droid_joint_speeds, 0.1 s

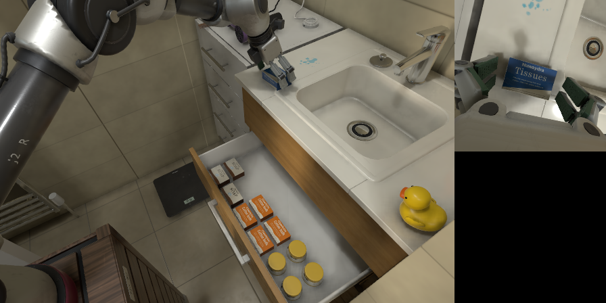R joints 58 58 60 -16 45 -139, 591 -839 419, -1 -37 -93, -100 0 1, 112. Camera 9 -417 916, 60 -22 -77, -46 -88 -11

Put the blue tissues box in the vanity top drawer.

[0.00, 0.00, 0.00, 0.00, 0.00, 0.00, 0.00]
